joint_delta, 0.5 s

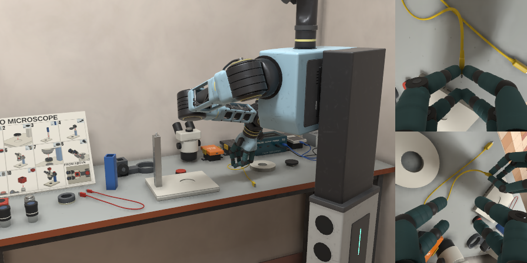R joints 19 40 -11 98 77 -100 -89, 447 -230 153, -6 56 -83, -35 77 54, 35, tips 18 -26 131, 19 26 131, -19 25 131, -19 -25 131. L joints 69 0 -105 96 46 -87 103, 379 -76 77, 38 6 -92, -92 3 -38, 1, tips 19 9 130, 19 -8 130, -19 -4 131, -19 6 130. Torso joints 750. Base. Camera -658 1071 607, 72 -65 -25, -67 -74 -1

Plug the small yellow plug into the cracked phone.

R481488502494541494506501t500501500i500500500m500500500r500499500 L549545456545421633348499t500486494i500521488m500523486r500479488 B500500500
